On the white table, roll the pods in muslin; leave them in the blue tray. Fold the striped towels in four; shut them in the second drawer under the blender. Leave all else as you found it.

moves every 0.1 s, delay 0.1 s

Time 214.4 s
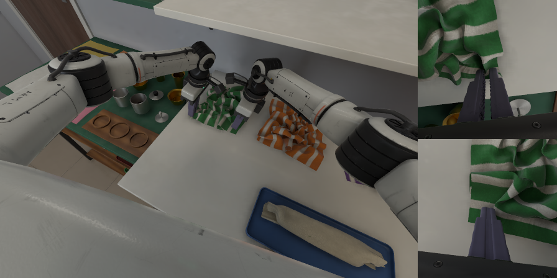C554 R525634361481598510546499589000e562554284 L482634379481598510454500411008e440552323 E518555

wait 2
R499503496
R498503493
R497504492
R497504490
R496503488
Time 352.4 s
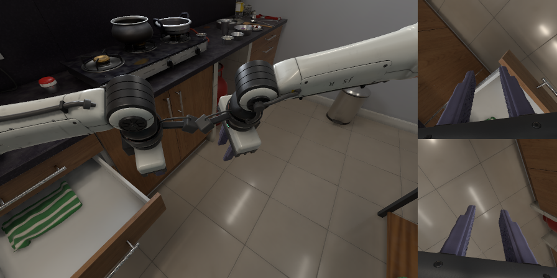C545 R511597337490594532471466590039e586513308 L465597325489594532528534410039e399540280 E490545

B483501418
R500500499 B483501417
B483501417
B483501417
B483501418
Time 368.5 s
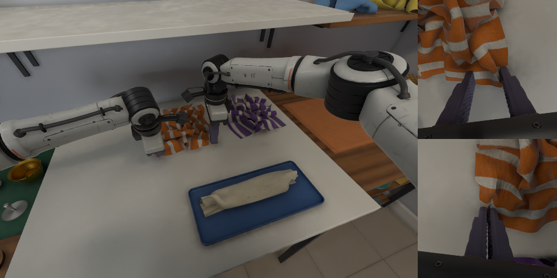C544 R504615365499600501483499599003e558533314 L456612354487591540529542414041e404548283 E490545

R500495494503499501495 L495506488
R499493494503499501500 L494506486498500500500
R498493492504498500500 L493506485
R497494491504498501500 L492506484497500500500
R496494489505498502500 L491506482
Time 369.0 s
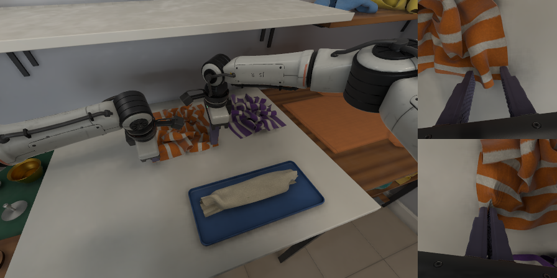C544 R504612361498600508480492598002e564529314 L454612348487591539529541413041e400548281 E490545

R495494488505498502500 L490506481497500500500
R494495486505498501500 L489506480497500500500
R493496485505498502500 L488506480497499500500
R492496484505498502500 L487506479497499500500
R491495484506498502500 L486506478496500500500
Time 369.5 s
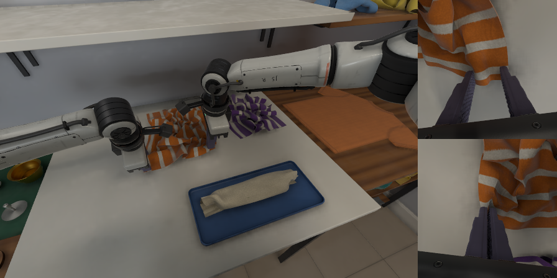C544 R501609353494598518477481595002e571524312 L448612338488593535530537412041e393548276 E490545

R490496483505498501500 L485506477
R489496484503498501500 L484506477497500500500
R489496483 L483506477496500499500
R488496483501499500500 L482506477
R487496483501498499500 L481505477497500500500
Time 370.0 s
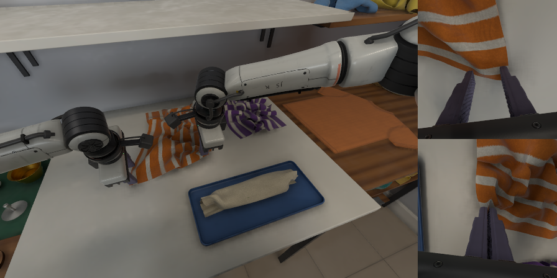C544 R495606343492597525475474593002e571520312 L440612327490595531530532410041e384548267 E490545

R487496483501498500500 L481505478496500500500
R486497483501499500500 L481505479496500500500e485494481
R486497483501499500500 L481505478497500500500e485494479
R486497484501499500500 L481505479497500500500
R487498485501498500500 L482505480497500500500
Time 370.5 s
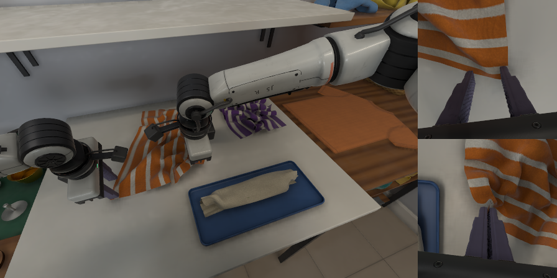C544 R487604334491596527472472592002e566518312 L431613316491596526531528409041e376545256 E490545

R487498486e487494499 L482504482497500500500
R487498486501499500500 L482504483
R488498487 L483504485498500500500
R489499488501499500500 L485504485498500500500
R490499490 L486504487498500500500
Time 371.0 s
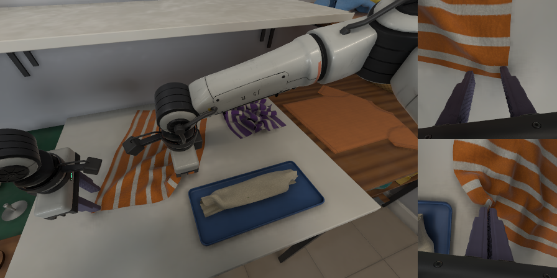C544 R480603326491595528470470591002e558515311 L422613307492597523531524408042e370544245 E490545

R491499492 L488504489498500500500
R494500495 L493504493
hold
hold
L499501498496504500500
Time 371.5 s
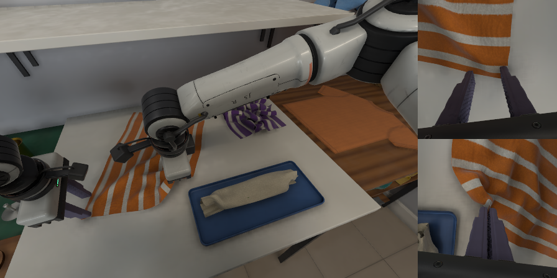C544 R477603323491595529470470590002e555515311 L418613304493597521531523408042e367543239 E490545

L499498498492508499497
L501498499490511499500
L503500498489512498495
L505503496489511498500
L505505496492510498500
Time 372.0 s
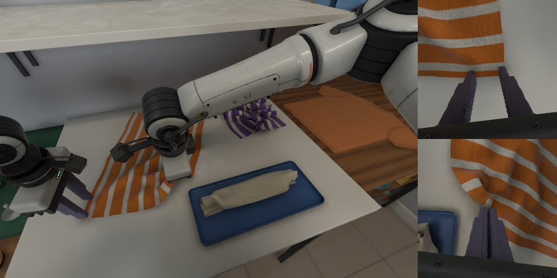C544 R477603323491595529470470590002e555515311 L419613302498600505515506401037e369543243 E490545

L503503497496506499500
hold
L500500500
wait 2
L500503501500500499500
L501505502
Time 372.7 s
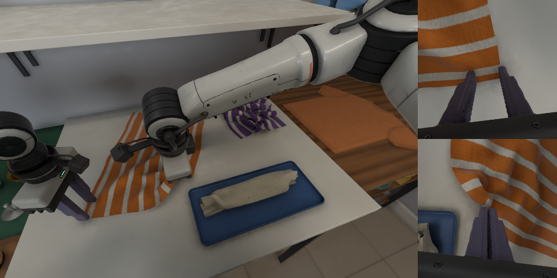C544 R477603323491595529470470590002e555515311 L420614301499600500507500400037e370543246 E490545

L501504502
L500504501
hold
L500504499499499500493
L500503499
L500503499500500500500
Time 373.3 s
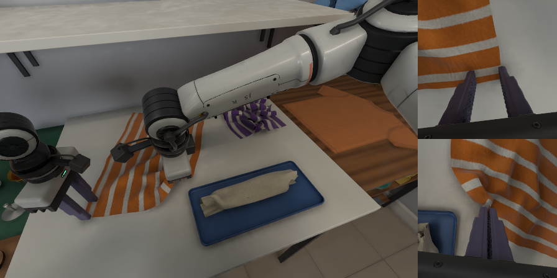C544 R477603323491595529470470590002e555515311 L420615302500600500508500400037e370544246 E490545

L500503499500500500504
hold
hold
L500503499499500500497
hold
L500503499500500500496
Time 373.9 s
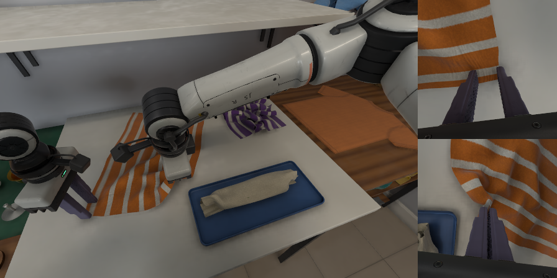C544 R477603323491595529470470590002e555515311 L420615302500600500508500400031e370544246 E490545

hold
L500503499499500500494
R500500500
L500504499499500500495
L500503498
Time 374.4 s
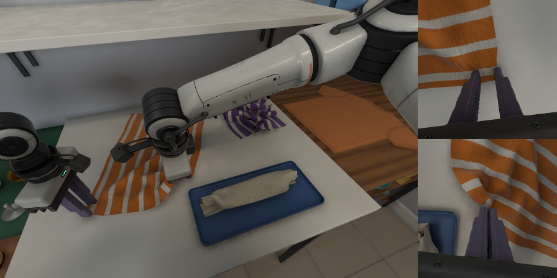C544 R477603323491595529470470590002e555515311 L420615302500600500508500400018e370544246 E490545

L500503498500501500494
L500503498
L500503498499500500496
hold
L500503499499500500497
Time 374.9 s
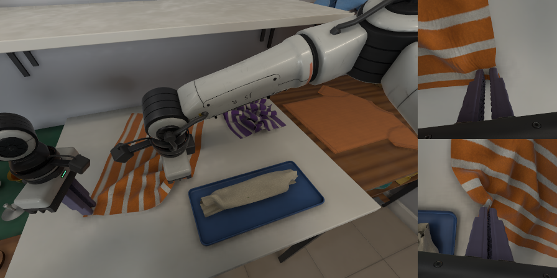C544 R477603323491595529470470590002e555515311 L420615302500600500508500400009e370544246 E490545

hold
L500503499500500500495
hold
L500503498
hold
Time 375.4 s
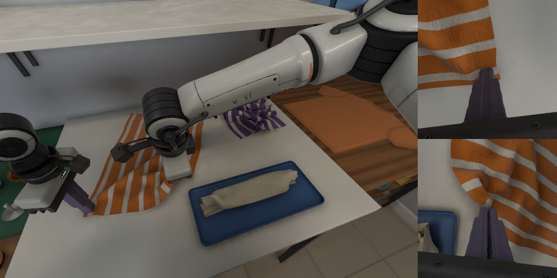C544 R478603323491595529470470590002e555515311 L421615302500600500508500400000e370544246 E490545

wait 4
L500500499
L500496499499500500530
L501495503
L502496506500501500540
L501499507500501501540
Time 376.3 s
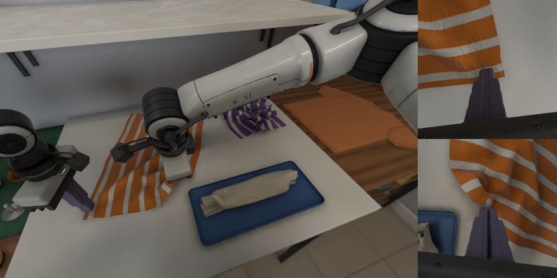C544 R478603323491595529470470590002e555515311 L421614302500600499507499400000e370543246 E490545

L499501506500500501540
L499502504500500500533
L500502501
L500502500
hold
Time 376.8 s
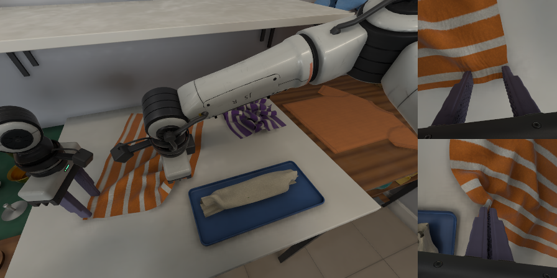C544 R478603323491595529470470590002e555515311 L421614304500600499507499400048e371544249 E490545

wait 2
L500501500
L500503501
L500505501
L501505501
L500506500
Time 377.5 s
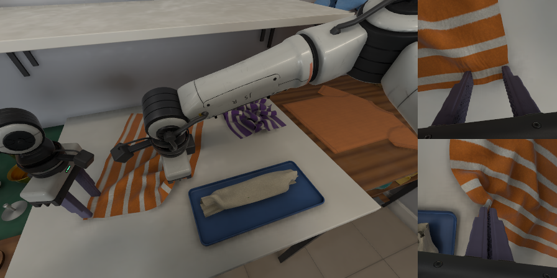C544 R478603323491595529470470590002e555515311 L421615305500600500507500400047e371544249 E490545

L500505500
L500504500500500500494
hold
hold
hold
hold
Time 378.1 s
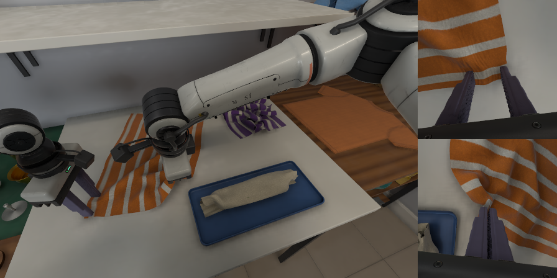C544 R478603323491595529470470590002e555515311 L421615305500600500507500400042e371544249 E490545

hold
L500503500499500500495
hold
L500504500500500500500
hold
L500504500500500500496
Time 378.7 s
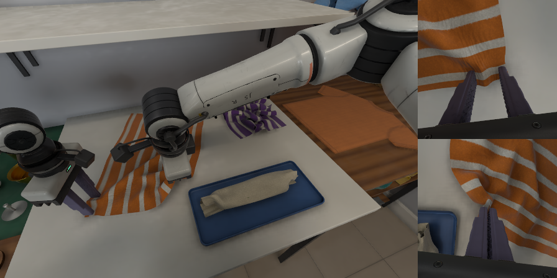C544 R477603323491595529470470590002e555515311 L421615305500600500507500400037e371544249 E490545

hold
hold
hold
L500504499499500500494
hold
L499504500
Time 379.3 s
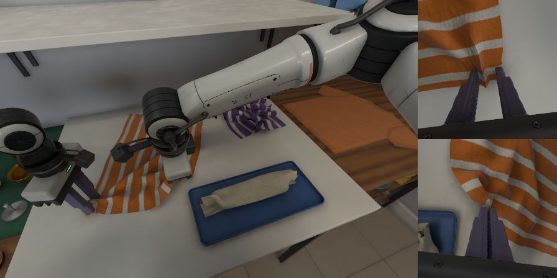C544 R477603323491595529470470590002e555515311 L421615305500600500507500400027e371544249 E490545

hold
L500504499500500500496
hold
L500504499
hold
L499504500499500500494
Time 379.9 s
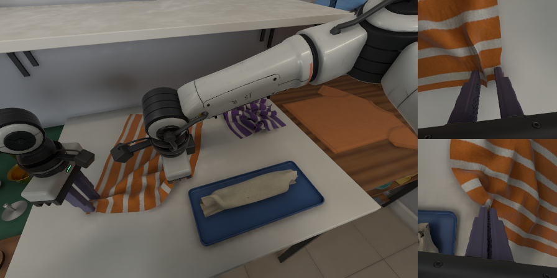C544 R478603323491595529470470590002e555515311 L421615305500600500507500400023e371544249 E490545

hold
hold
hold
L500504500500500500496
hold
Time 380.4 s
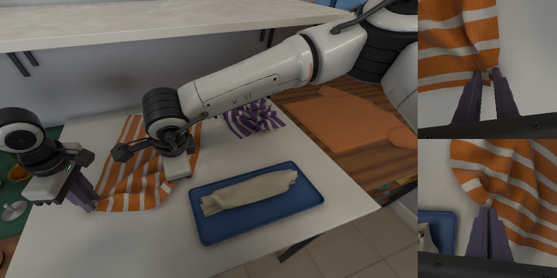C544 R477603323491595529470470590002e555515311 L421615306500600500507500400014e371544249 E490545

hold
hold
L499504499500500500495
L499504500
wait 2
L499504499499500500497
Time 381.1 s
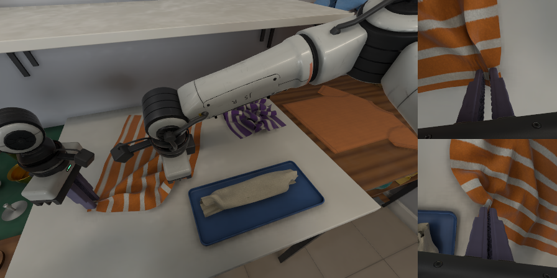C544 R477603323491595529470470590002e555515311 L421615306500600501507501400010e371544249 E490545

hold
hold
hold
L500504499
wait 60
R500497500 L499499498502499501500
R501493499500501501500 L499493497504497502500
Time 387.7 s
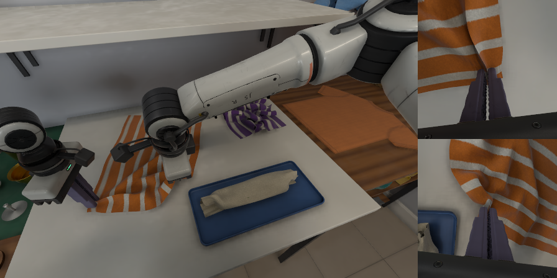C544 R477603323491595529470470590002e555515311 L421615306500600500507500400005e371544249 E490545

R501490498500501502500 L498486498505497502495
R502489498500501502500 L498482498506497502500
R502488498499502502500 L497480498507496502500
R502487497499502503500 L495478497508496502500
R502487497499502503500 L494478497508497502500
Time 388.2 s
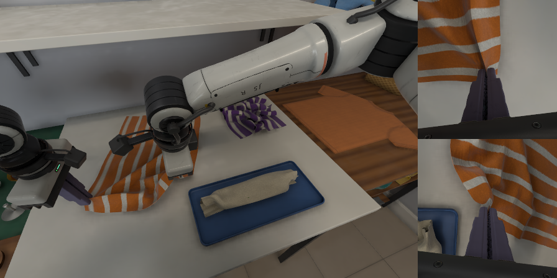C544 R478597322488595528473470591002e558513310 L420607305496599511512511401002e369542244 E490545

R502487497499502502500 L493478497508497502500
R502487498500502502500 L492480497507497502500
R502489498500502502500 L492482497506497502500
R501491498499502502500 L494485497505497502500
R501492498 L495488498504498501500
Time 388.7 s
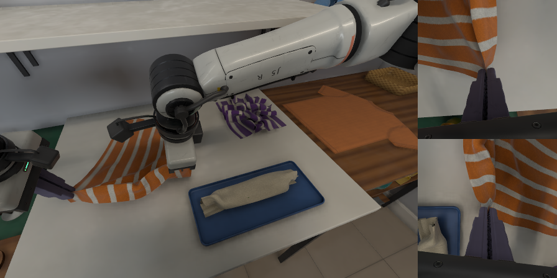C544 R479590320485595528478469593002e563510309 L416596303491596525518526405002e366538236 E490545

L496493499503499501500
R500499500
hold
hold
hold
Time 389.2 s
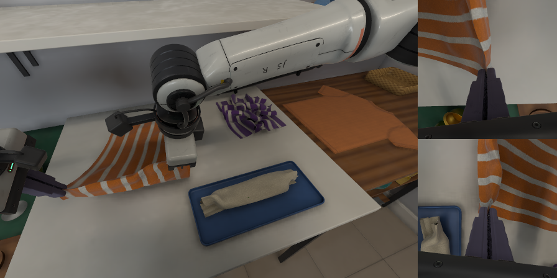C544 R480588320484595527479470593002e564509309 L414592302489595529519531407002e365537233 E490545

hold
hold
B499500501
B490500511
B476499528
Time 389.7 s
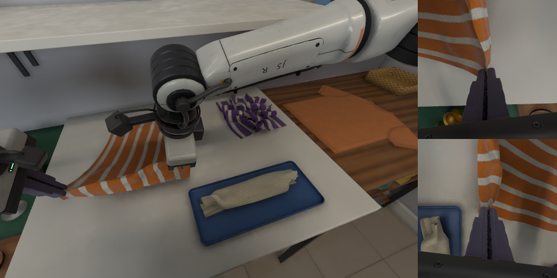C545 R480588320484595527479470593002e564509309 L414592302489595529519530407002e365537233 E490545

R499498498 B463499544
L499498497 B456498552
B459498549
B470499536
R501501502500500501500 B486500517
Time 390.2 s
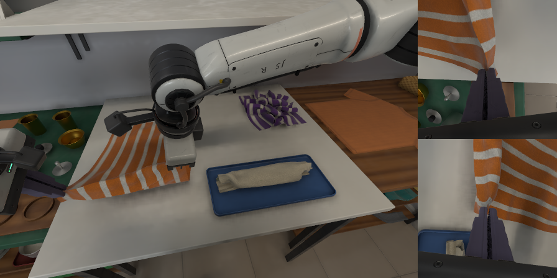C544 R479588320484595527479470593002e563509310 L414592302490595529519531407002e366537233 E490545

R501502502 L501502503
hold
hold
hold
hold
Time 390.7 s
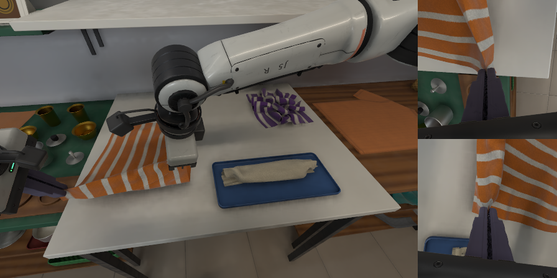C545 R480588320484595527479470593002e564509309 L414592302489595529519530407002e366537233 E490545

hold
hold
hold
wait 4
R500499500 L500499500
R500495500e500495500 L500495500e500495500
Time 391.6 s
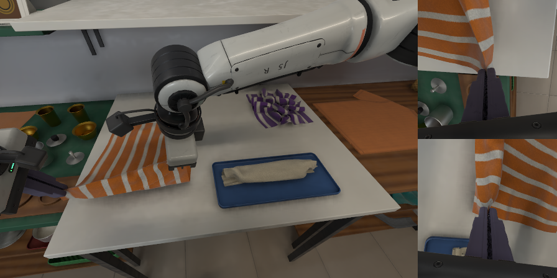C544 R480588320484595527479470593002e564509309 L414592302489595529519531407002e366537233 E490545

R500488500e500488500 L500488500e500487500
R500481500e500482500 L500481500e500482500
R500476500e501478499 L500476500e500480501
R500476500e501479499 L500476500e500480501
R500481500e500482500 L500481500e500482500
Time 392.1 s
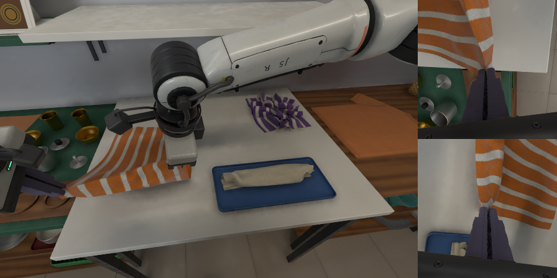C544 R480587320484595527479470593002e564508309 L414591302489595529519531407002e366537233 E490545

R500483500e500482500 L500483500e500482500
R500483500e500482500 L500482500e500482500
R500482500e500482500 L500482500e500482500
R500483500e500483501 L500483500e500482500
R500481500e500481501 L500481500e500481500
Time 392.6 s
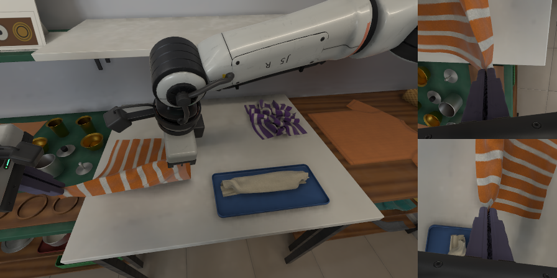C544 R480586320484595527479470593002e564507309 L414590302489595529519530407002e366536234 E490545

R500481500e500479500 L500481500e500479500
R500484500e499481500 L500485500e500480500
R500491500e499488501 L500491500e500487499
hold
hold
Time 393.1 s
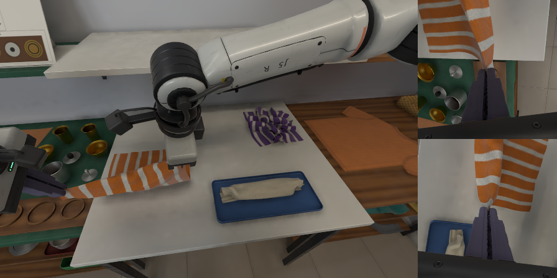C544 R480588320484595527479470593002e564509309 L414592302489595529519530407002e365537233 E490545

R500500500
hold
hold
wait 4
R503494496501501500500 L502493500501500499500
R507487493501502501500 L503485500502501498500
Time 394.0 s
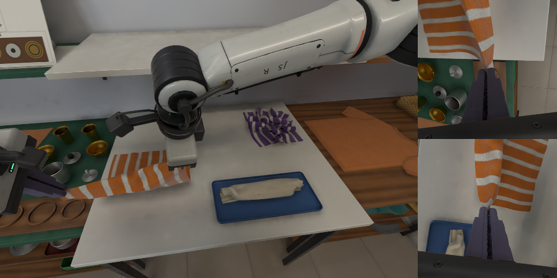C544 R480588320484595527479470593002e564509309 L414592302489595529519531407002e365537233 E490545

R509482491501502501500 L504480498502502497500
R510480489502503501500 L505477498502502496500
R510477488502504501500 L505474498503502496500
R509474488502504501500 L505471498503502496500
R508472488502504501500 L505469496503502495500
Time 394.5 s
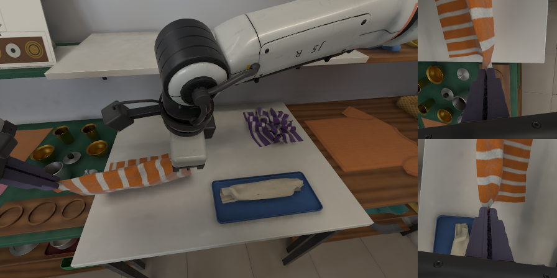C544 R484578315483593531485466593002e569503306 L417581301496594533518534407002e365535230 E490545

R507470487502504501500 L504468495503502495500
R505468487500503501500 L502466495502502496500
R503468488499502502500e508485489 L501465494500501496500
R502468489498500502500e509486489 L501466493499501497500
R501467489497499502500 L501466492498501497500
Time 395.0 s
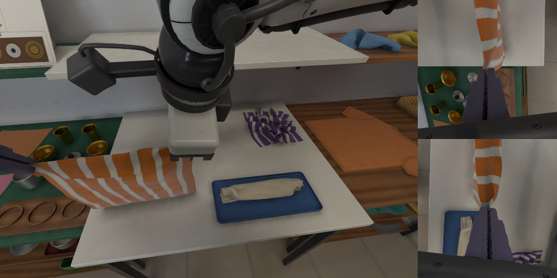C544 R488561308482592534492464593002e573494301 L419562299505593537517536408002e364531227 E490545

R501468490497500502500 L502467491497500497500
R501470491497500502500 L502469491497500498500e502488508
R501472493497500502500 L501472491498500498500
R501474494497500502500 L501475491498500498500
R501477495 L501478493
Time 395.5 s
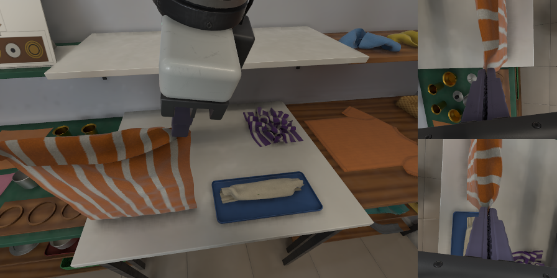C544 R488544302478593529493469595002e577490296 L419545293510594533518531407002e366525231 E490545

R501482496499500501500 L501482494499500499500
R500490497 L501490496499500499500
hold
hold
hold
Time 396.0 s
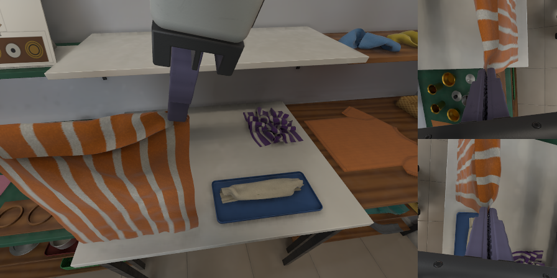C544 R489536300476593526493471596002e577488295 L420537291512594531518529406002e367522234 E490545

hold
hold
R500500501 L500500501
hold
R500500501 L500500501
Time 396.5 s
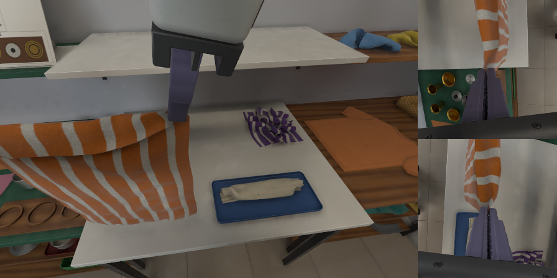C544 R489536300476593527493471595002e577488295 L420537291512594531518529406002e367522234 E490545

hold
hold
hold
hold
hold
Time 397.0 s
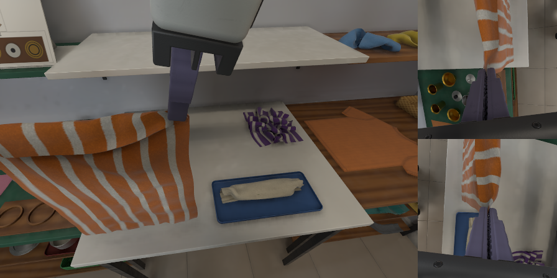C544 R489536301476593527493471595002e577488295 L420537291512594531518529406002e367522234 E490545

hold
hold
hold
hold
hold
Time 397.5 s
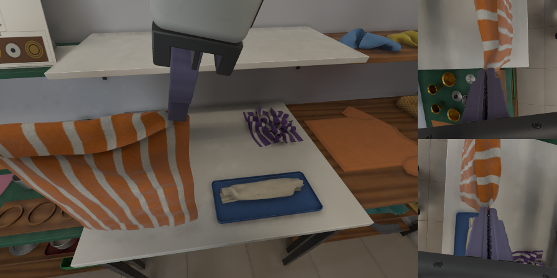C544 R489536301476593527493471595002e577488295 L420537291512594531518529406002e367522234 E490545

hold
hold
hold
hold
hold
